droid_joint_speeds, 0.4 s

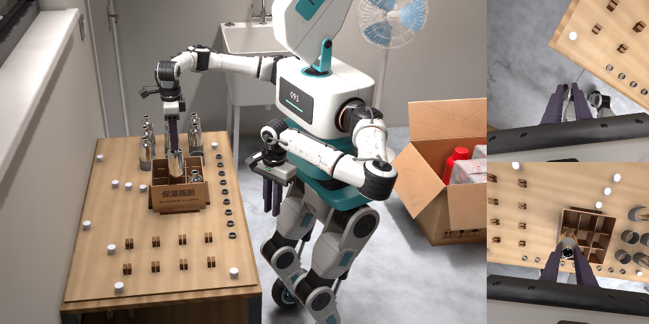R joints 99 32 -83 84 97 -102 73, 509 -166 266, -1 0 -100, -34 -94 0, 27. L joints 90 60 -80 125 96 -98 86, 363 239 206, 0 0 -100, 36 -93 0, 20. Torso joints 349. Base. Camera 1030 1347 1145, -39 -76 -51, -89 46 0

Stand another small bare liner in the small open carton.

[-0.12, 0.05, -0.12, 0.10, -0.08, 0.20, 0.02, 0.82, -0.01, 0.00, 0.00, 0.00, -0.01, 0.01, 0.00, 0.85, 0.003, 0.000, 0.000, 0.000]
